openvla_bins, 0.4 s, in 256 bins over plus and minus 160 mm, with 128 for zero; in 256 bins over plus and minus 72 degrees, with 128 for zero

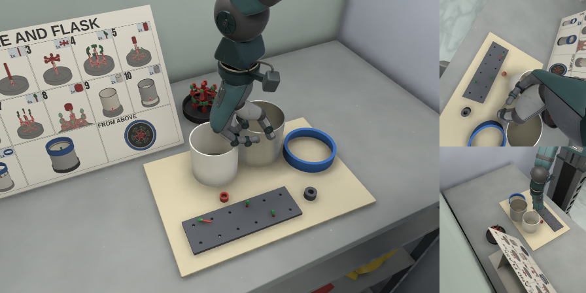R 63 -12 641, 59 52 62, -80 46 38, 8, tips 20 18 125, 20 42 115, 6 40 64. Base. Camera 573, -1 -70 -72

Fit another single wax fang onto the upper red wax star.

136 162 116 128 80 78 22 128 128 128 128 128 128 128 128 128 128 128 128
